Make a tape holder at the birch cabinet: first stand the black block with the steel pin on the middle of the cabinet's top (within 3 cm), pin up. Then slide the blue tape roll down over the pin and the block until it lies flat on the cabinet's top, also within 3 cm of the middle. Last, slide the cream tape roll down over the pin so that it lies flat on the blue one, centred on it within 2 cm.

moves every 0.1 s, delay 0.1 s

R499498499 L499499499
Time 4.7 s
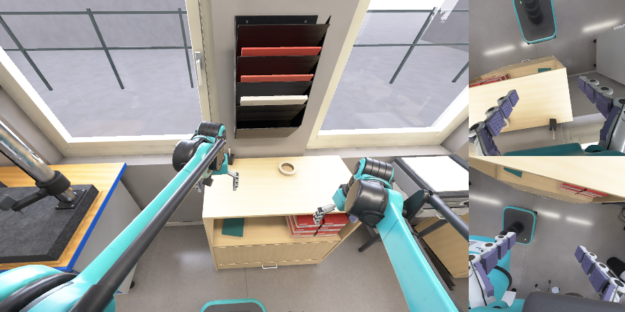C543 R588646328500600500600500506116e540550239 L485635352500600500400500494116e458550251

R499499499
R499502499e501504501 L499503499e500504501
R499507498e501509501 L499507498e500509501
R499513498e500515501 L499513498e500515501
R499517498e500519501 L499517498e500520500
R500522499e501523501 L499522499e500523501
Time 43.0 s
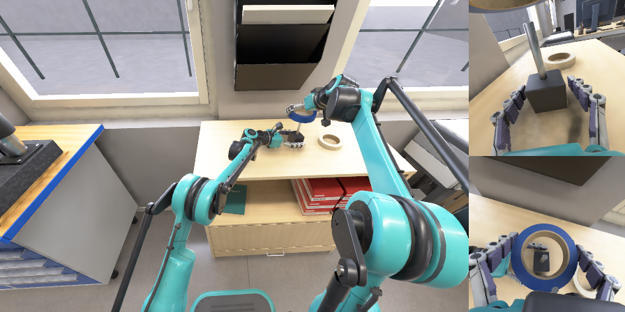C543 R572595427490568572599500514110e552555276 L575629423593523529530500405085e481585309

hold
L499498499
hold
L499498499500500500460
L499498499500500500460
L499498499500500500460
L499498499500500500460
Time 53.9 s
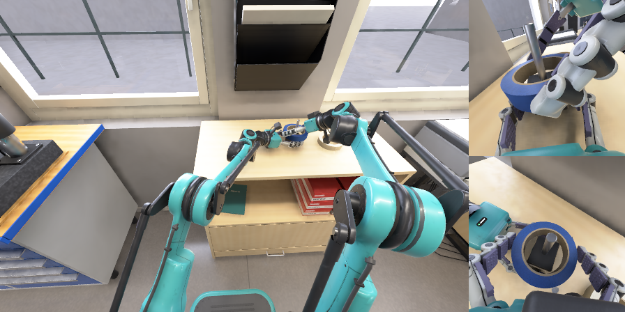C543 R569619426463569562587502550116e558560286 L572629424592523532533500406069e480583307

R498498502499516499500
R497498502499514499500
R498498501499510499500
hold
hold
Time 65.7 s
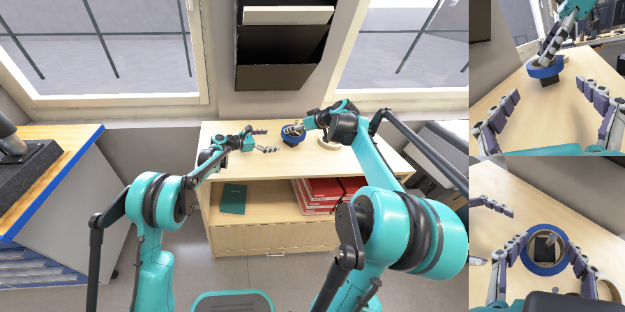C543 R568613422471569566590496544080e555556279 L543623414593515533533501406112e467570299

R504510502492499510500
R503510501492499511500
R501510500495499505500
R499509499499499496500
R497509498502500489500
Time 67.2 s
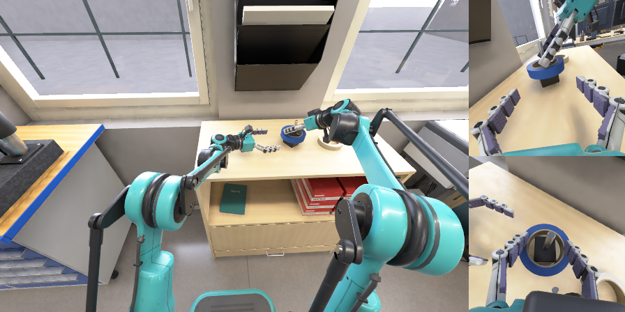C543 R568614422468569565590500544079e556556280 L543622414593515533533501406112e467570299

R502507500497499503500
R504508502493499509500
R504507501492499511500
R501507500495500505500
R499507499500500497500
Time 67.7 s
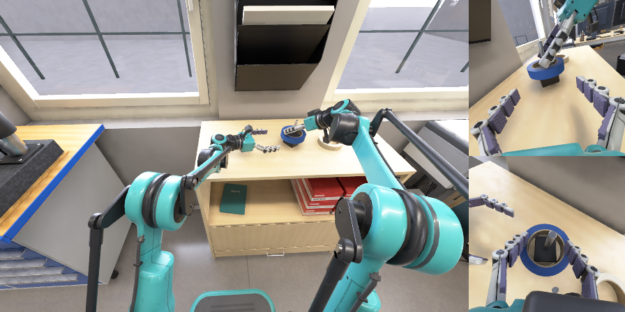C543 R569614422466570563589503545079e557557282 L543623414593515533533500406112e467570299

R498507498501500494500
hold
hold
hold
R500509499501500493500
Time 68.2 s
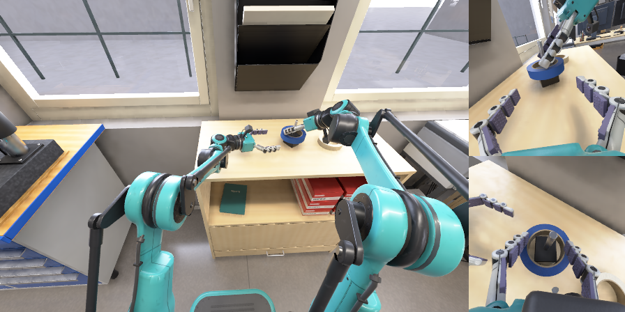C543 R568615422468570564590500544078e556556281 L543622414593515533533500406112e467570299

R499511499503500490500
R500512499501500494500
R502512500497499502500
R505513502493499509500
R504512501492499510500
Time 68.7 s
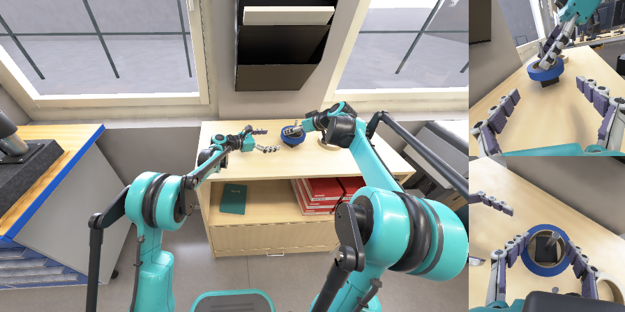C543 R568615422470569566590497544079e556556280 L543622414593515533533501406112e467570299

R502512500495499504500
R499513499499500496500
R497513498502500490500
R498513498503500487500
R500513499499500494500
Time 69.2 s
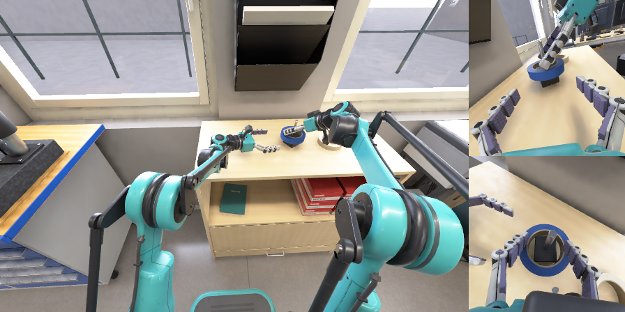C543 R568615423468569565590499544079e556556281 L543622414593515533533501406112e467570299

R503513501495499502500
R505514502492499509500
R505513501492499510497
R503513500495499504500
R500513499499500496500
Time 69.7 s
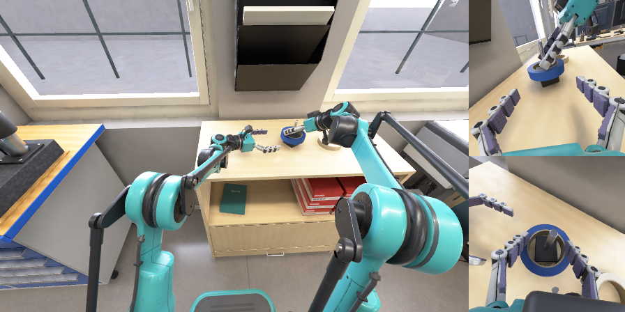C543 R569616423466569564590503544079e557557282 L543622414593515533533501406112e467570299

R497514498502500490500
R497514498503500487500
R499514499499500494500
R503514501495499502500
R505515502492499509500
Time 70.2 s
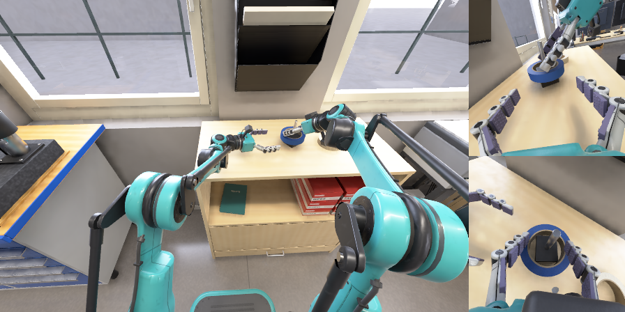C543 R568616422471568567590495544079e555556280 L543622414593515533533501406112e467570300

R505514502491498510500
R503514501495499503500
R500515499498500496500
R497515498501500489500
R497515498502500487500
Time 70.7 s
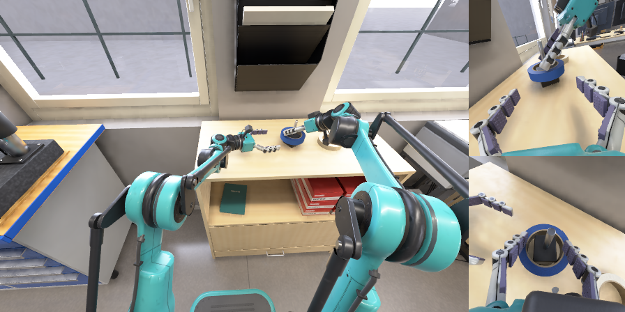C543 R569616423466568565589502545079e557557282 L543622414593515533533501406112e467570299

R499514499499499494500
R503515501495499502500
R505515502492499509500
R505515502492499510500
R503515501495499503500
